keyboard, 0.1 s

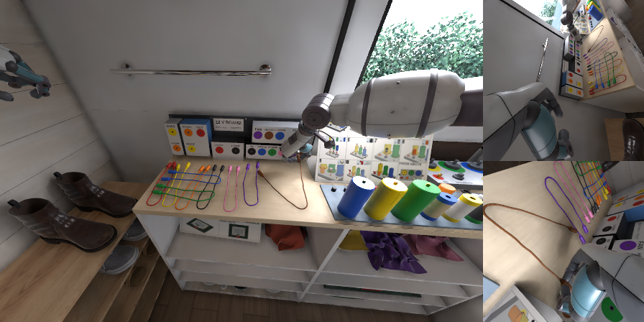R 248 395 569, 51 77 38, -86 47 19, 0, tips 23 44 133, 27 73 135, 9 56 78. L -555 107 430, -25 86 44, -86 1 -51, 16, tips 24 -33 133, 26 -84 135, 9 -54 93. Base. Head 0 35. Camera 454, 0 58 81, 100 0 0

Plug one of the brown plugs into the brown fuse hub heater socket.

R> d8 f2 w1 k1 q1 l2 L> x1
